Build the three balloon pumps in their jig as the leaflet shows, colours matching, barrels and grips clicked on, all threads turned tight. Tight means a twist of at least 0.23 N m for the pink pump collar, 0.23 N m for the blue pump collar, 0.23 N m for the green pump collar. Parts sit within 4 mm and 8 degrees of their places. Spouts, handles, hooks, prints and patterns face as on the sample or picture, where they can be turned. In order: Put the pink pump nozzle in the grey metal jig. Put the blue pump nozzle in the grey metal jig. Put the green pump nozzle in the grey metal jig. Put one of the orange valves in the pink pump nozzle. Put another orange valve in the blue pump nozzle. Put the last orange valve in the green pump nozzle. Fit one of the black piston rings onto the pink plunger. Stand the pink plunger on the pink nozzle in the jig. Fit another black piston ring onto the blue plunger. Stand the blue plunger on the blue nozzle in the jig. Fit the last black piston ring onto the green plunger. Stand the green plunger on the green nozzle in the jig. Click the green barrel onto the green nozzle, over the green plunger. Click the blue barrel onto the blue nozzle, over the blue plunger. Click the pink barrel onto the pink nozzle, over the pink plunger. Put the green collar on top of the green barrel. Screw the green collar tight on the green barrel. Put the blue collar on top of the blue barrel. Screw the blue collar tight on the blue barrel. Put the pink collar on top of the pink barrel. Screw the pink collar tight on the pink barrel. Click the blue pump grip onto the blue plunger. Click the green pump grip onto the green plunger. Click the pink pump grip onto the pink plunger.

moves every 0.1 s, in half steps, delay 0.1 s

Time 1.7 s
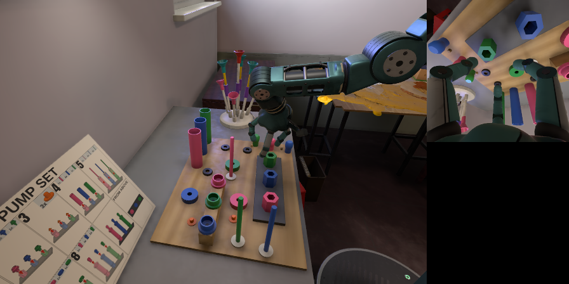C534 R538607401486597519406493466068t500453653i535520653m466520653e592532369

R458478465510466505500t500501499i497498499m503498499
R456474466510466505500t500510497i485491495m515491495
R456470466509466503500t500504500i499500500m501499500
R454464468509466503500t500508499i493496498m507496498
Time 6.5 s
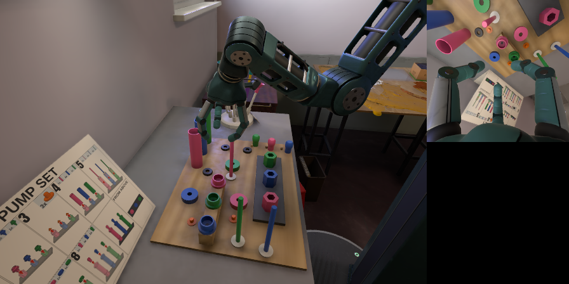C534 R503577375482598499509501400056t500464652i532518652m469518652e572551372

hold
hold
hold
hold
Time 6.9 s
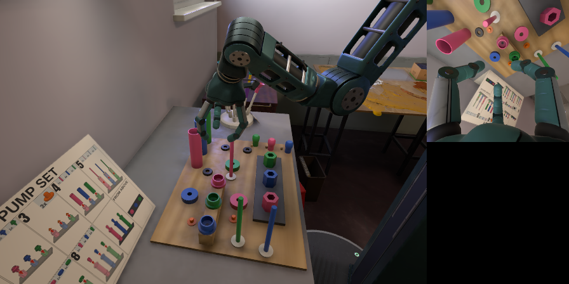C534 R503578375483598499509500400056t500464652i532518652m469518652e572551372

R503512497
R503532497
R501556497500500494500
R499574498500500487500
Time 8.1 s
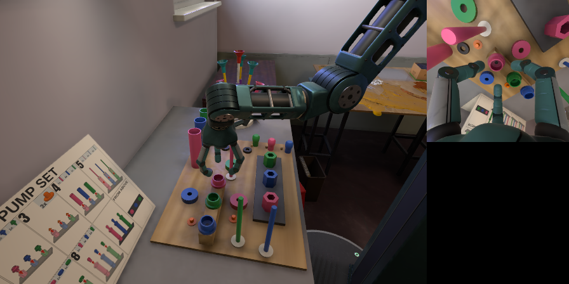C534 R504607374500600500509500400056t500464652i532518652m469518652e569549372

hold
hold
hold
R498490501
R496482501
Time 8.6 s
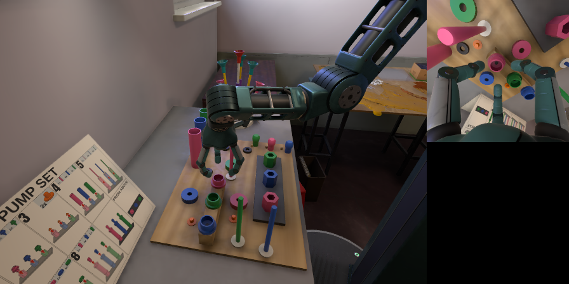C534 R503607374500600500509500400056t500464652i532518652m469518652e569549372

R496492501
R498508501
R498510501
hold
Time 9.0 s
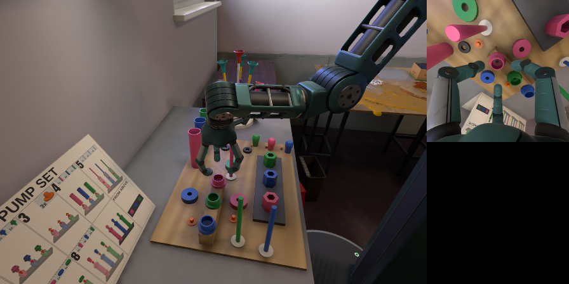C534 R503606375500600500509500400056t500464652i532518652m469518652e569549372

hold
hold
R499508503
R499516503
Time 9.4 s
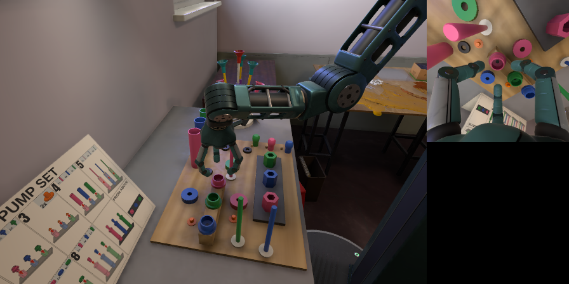C534 R503607375500600500509500400056t500464652i532518652m469518652e569549372

R498518501
R498514501
R500508500
hold
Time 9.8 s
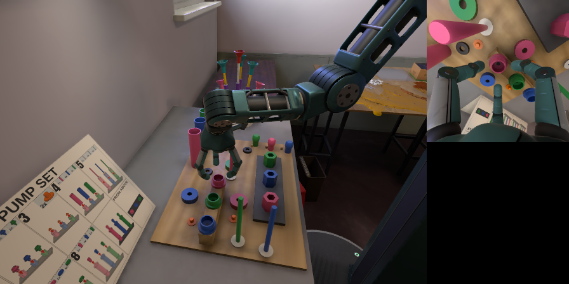C534 R502610375500600500509500400056t500464652i532518652m469518652e568549372

hold
hold
R502512499t500504500i496498500m504498500
R502526499
R502530499t500504500i496498500m504498500
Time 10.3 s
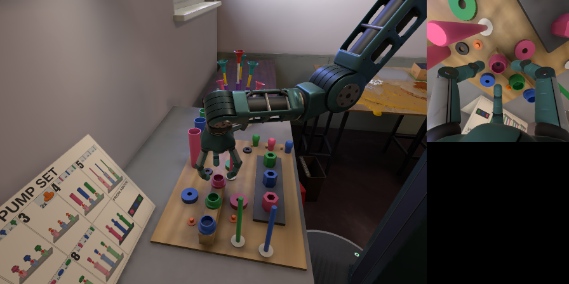C534 R502612375500600500509500400055t500464652i531518652m469518652e568549372

R500526500t500504500i496498500m504498500
R500518500t500504500i496498500m504498500
R500510500t500504500i496498500m504498500
R500506500t500504500i496498500m504498500
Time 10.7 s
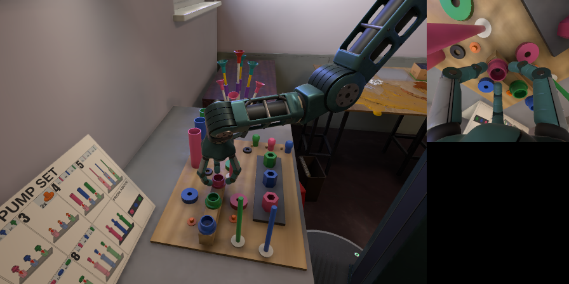C534 R503617375500600500509500400044t500470652i526515652m474515652e568548372

Rt500504500i496498500m504498500
Rt500504500i496498500m504498500
Rt500504500i496498500m504498500
Rt500504500i496497500m504498500
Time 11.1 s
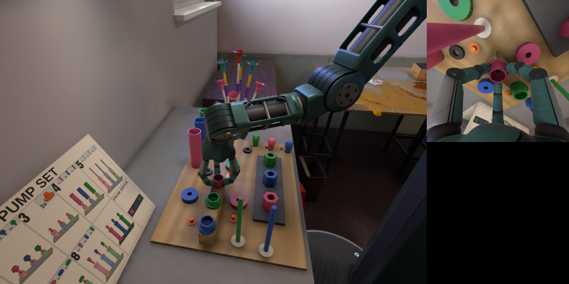C534 R503618375500600500509500400034t500475652i522513652m478513652e567548372

Rt500502499i496498498m503498498
R500496500t500506498i491495496m509495496
R500484500t500510495i487492493m513492493
R500466500i487492493
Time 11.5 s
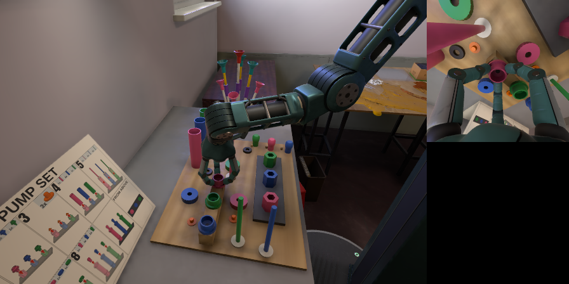C534 R503617375500600500509500400031t500476652i521512652m479512652e568548372

R502448499500496500500
R508438498502492499500
R525448488502486499500
R545462477500482500500
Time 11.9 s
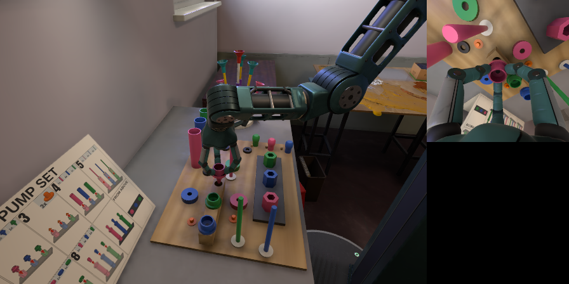C534 R504606374500600501513501401030t500476652i520512652m480512652e570550372

R571476465500478500500
R589486455500474500500
R598492452499472498500
R596496453499472498500
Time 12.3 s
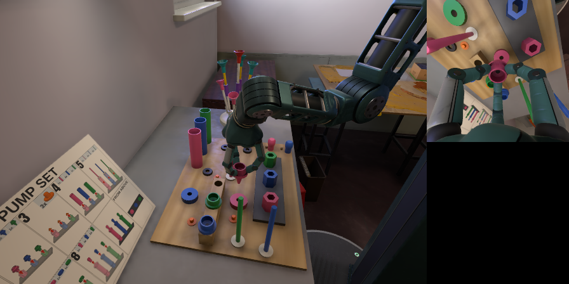C534 R523601365499600501533501406030t500476652i520512652m480512652e589557373

R583500457500474500500
R567502466499480498500
R540508479499488498500
R518514490
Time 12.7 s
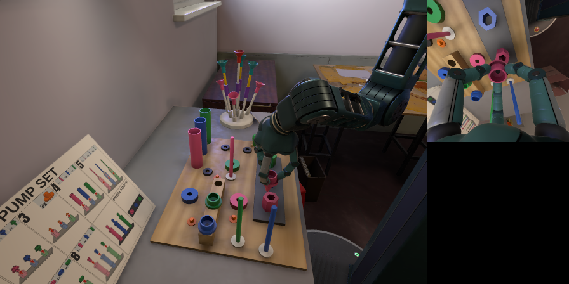C534 R538601358499600501547501412030t500476652i520512652m480512652e601560375

hold
R500504500
R498502501
hold
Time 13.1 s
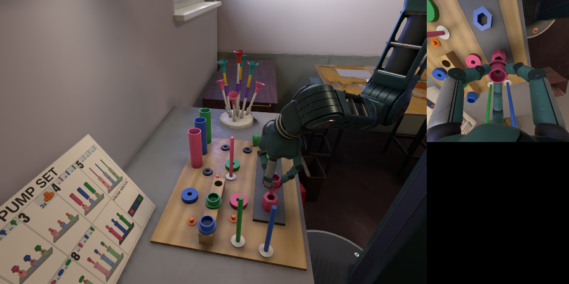C534 R538603358500600501547501412030t500476652i520512652m480512652e601560376

hold
R502512499t500509497i489493495m512493495
R502524499t500507498i490494496m510494496
R502534499t500506498i492495497m509494497
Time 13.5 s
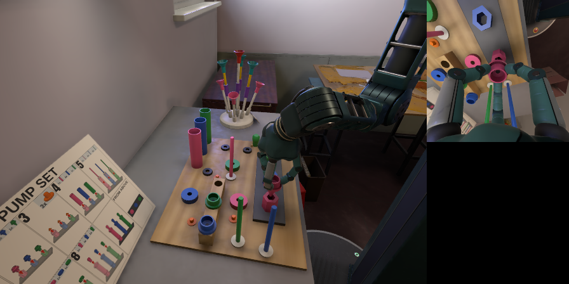C534 R538605358500600501547501412030t500476652i520512652m480512652e602560376

R500536500i492495497m508495497
R500528500t500505498i493495497m507495497
R500518500500496500500
R500510500501484502500i493496497m506496497
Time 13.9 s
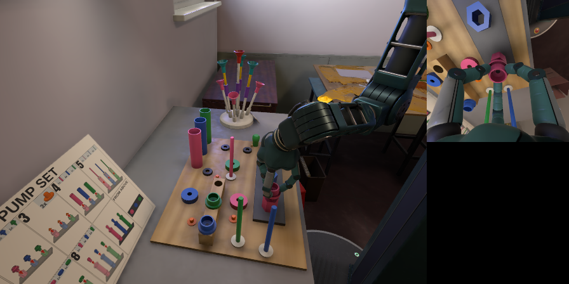C534 R538611358500600501547501412031t500476652i521512652m480512652e602560376

R500510500500470500500m506496497
R498508501500464500500i494496498
R499508503500462500500m506496498
R499508503500462500500m506496498
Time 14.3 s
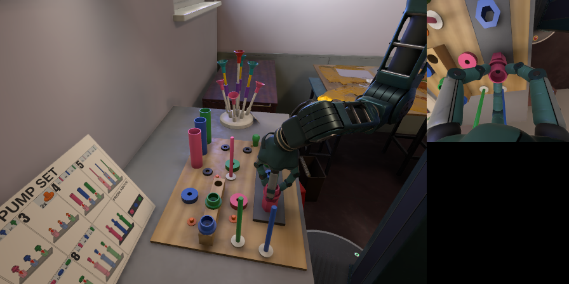C534 R538611358499600501564501424031t500476652i521512651m480512652e605561378

R500508500500462500500i494496498m506496498
R500508500500462500500m506496498
R498508501500462500500
R498506501500462500500
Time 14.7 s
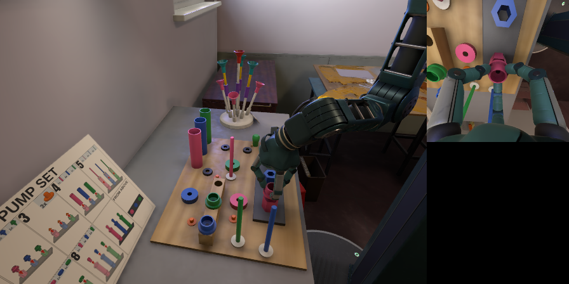C534 R538612358499600500585501447031t500476652i521512651m480512652e610561381

R500504500500462500500
R498502501500462500500
R500500500498462501500
R501498502499462503500
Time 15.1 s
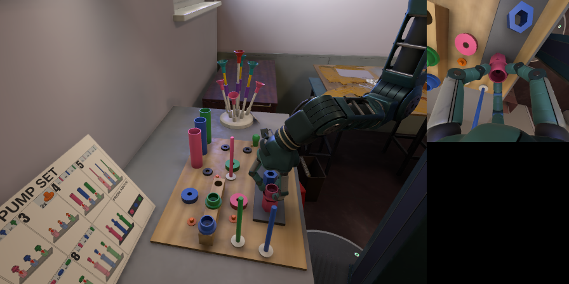C534 R538612358500600500595500470031t500476652i521512652m479512652e613561383

R500498500501462502500
R498498501500462500500
R498500501500464500500
R500500500500478500500
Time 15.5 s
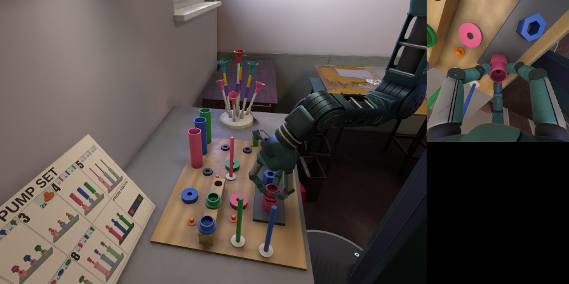C534 R538612358499600500600501497032t500477652i522513652m479512652e616561384

R501500502
hold
hold
R500504500500510500500t500503499
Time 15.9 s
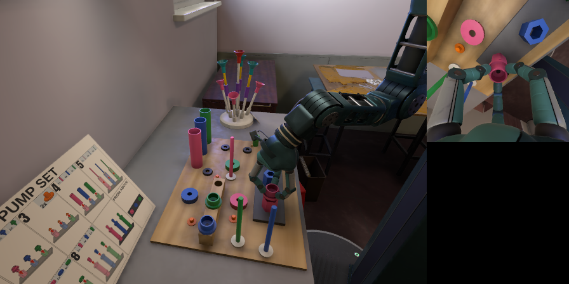C534 R538612358499600500600501503032t500477652i521512652m479512652e617561384

R500510500500518500500i494496498
R500516500500514500500m506497498
R500516500
R500512500t500503499
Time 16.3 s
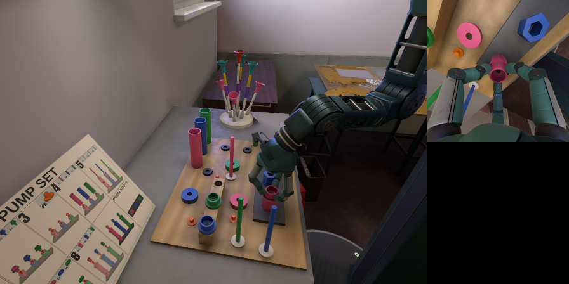C534 R538615358499600500600501494032t500476652i522512652m479512652e616561384

R500508500
R500508500i494497498
hold
Rm506497498
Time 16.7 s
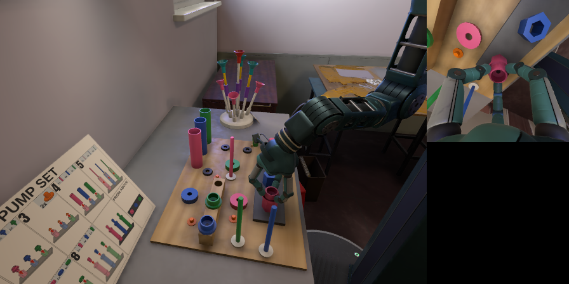C534 R538615358499600500600501494032t500477652i522512652m479512652e616561384

Rm506497498
Rt500502499i496498498m504498498
R501506502t500501500i498499500m501499500
R501500502t500499500i501500500m499500500
R500486500t500498500i501501500m499501500
R498470501t500498500i502501500m499501500
R485462507500502500500t500497500i502501500m498501500
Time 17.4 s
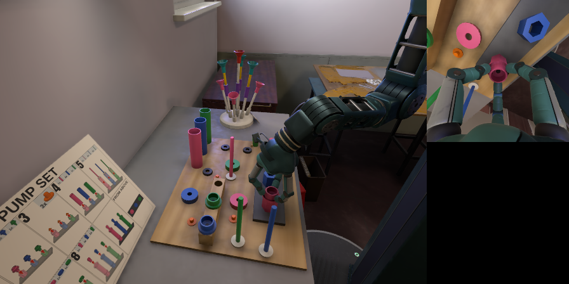C534 R538613358499600500600501494035t500475652i523513652m478513652e616561384

R469464516500504500500t500494500i505503500m495503500
R441476525500504500500t500491500i508504500m492505500
R415490531500506500500t500492500
R398498522500508500500m495503500
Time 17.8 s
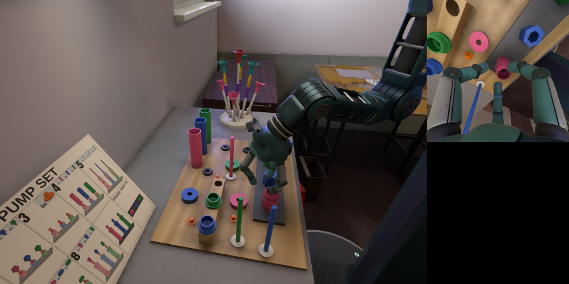C534 R529607362499600500600501492048t500468652i528516652m472516652e606561380

R392500505502508499500
R398500476502506499500
R408500447500508500500
R427502422501508502500
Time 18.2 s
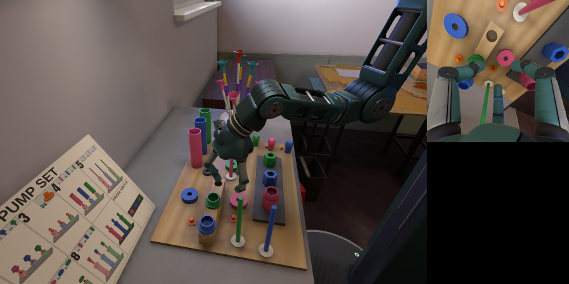C534 R509607361500600500599500487055t500464652i531518652m469518652e590558376

R444506411501508502500
R463510415
R477512428498504501500
R489516457498504501500
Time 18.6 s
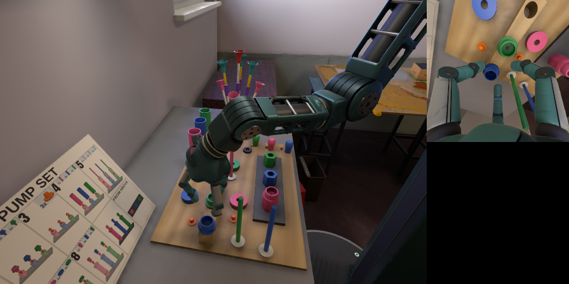C534 R496608343500600501598500482055t500464652i531518652m469518652e574551366

R497518484
R501514497
R500506500
hold
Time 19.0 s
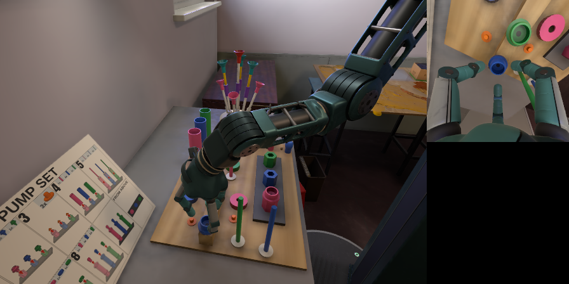C534 R495612337500600500598500480055t500464652i531518652m469518652e571549362

hold
R500510500t500502501i498499500m502499500
R503522501t500504501i496498500m504497500
R503524501
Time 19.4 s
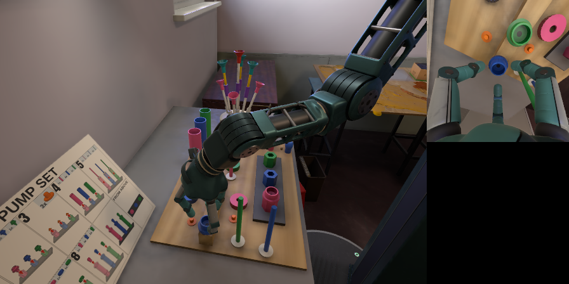C534 R495613337500600500598500480055t500465652i531518652m469518652e571549362

R500522500t500505500i496498500m504498500
R500518500t500506500i496498500m504498500
R500510500t500506500i496498500m504498500
R500504500t500506500i496498500m504498500
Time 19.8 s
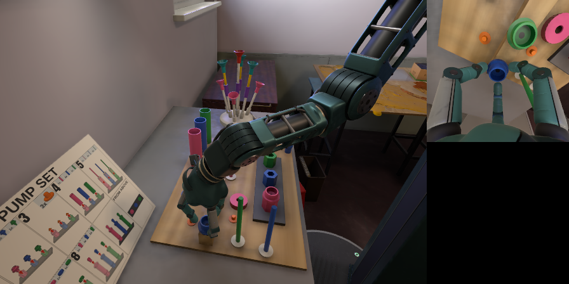C534 R495618337500600500598500480042t500472653i526515652m474515652e571548362

Rt500506500i496498500m504498500
Rt500506500i496498500m504498500
Rt500506500i496498500m504498500
R500500500t500502499i499499499m501499499
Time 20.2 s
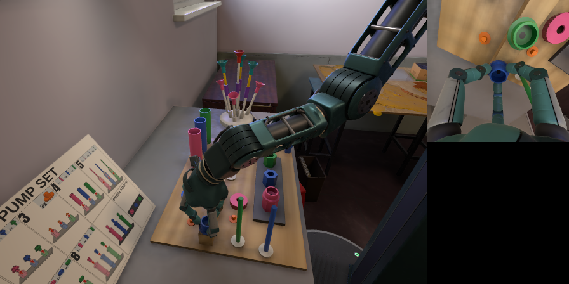C534 R495618337500600500598500480034t500477653i523513653m477513653e571548362

Rt500506497i494496497m506496497
R500498500t500510495i489493494m512493494
R500486500t500512494i486492493m515492493
R500468500t500511495i486492494m514492494
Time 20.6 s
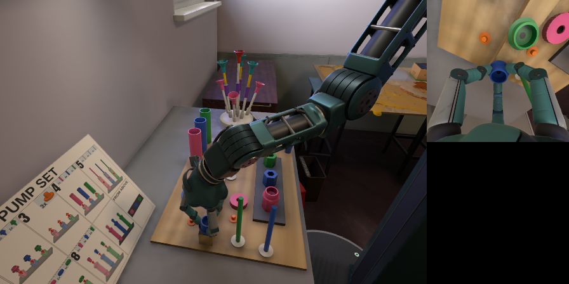C534 R495618337500600500598500480031t500479652i521512652m479512652e571548362

R502444499
R503426503
R510428518
R518442538
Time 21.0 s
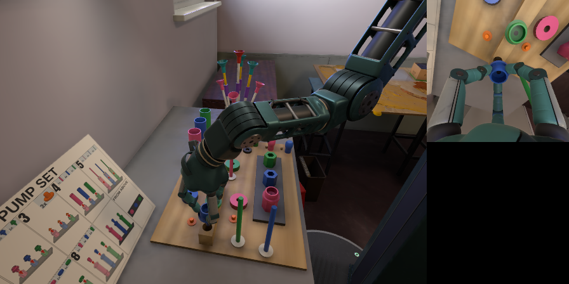C534 R495605338499600500598501480030t500479652i521512652m479512652e572549363

R531464559
R545482576
R558494582
R563498581
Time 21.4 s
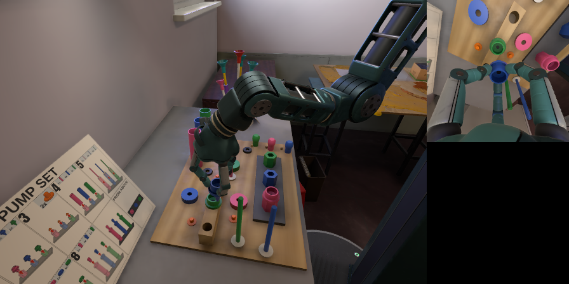C534 R503598352500600500598500480030t500479652i521512652m479512652e579554369

R568500575
R572502569502500499500
R579502563
R583502558
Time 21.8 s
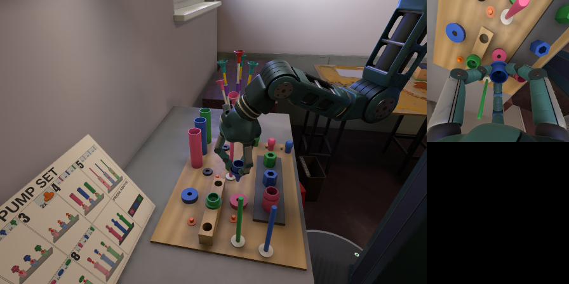C534 R518598368499600500598501480030t500479652i521512652m479512652e595559378

R587502550
R589504543
R577510532
R559516521
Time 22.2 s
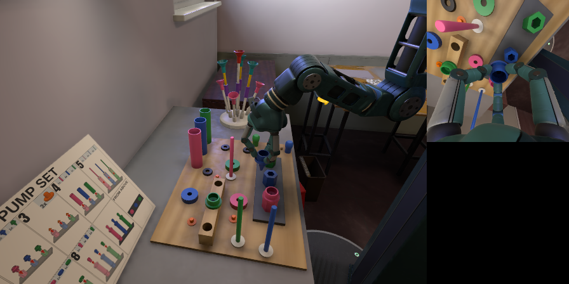C534 R536599379499600500598501480030t500479652i521512652m479512652e614561382

R533520513
R514520504
R503514501
hold
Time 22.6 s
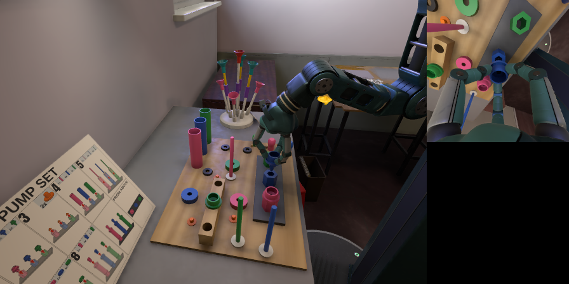C534 R543603381500600500598500480030t500479652i521512652m479512652e625560383

R500502500
hold
hold
hold
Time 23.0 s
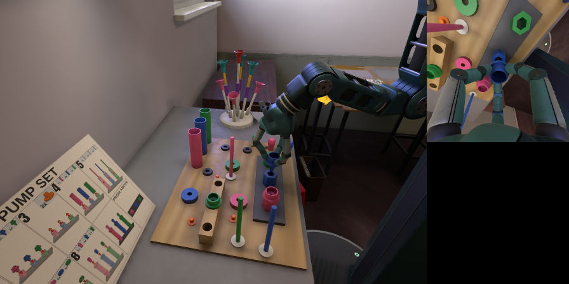C534 R543603381500600500598500480030t500479652i521512652m479512652e625560383

R498512501t500509496i489494495m512494495
R499526503499500498500t500508497i490495496m510495496
R501534502t500507497i491496496m509495496
R500536500i492496497m509496497
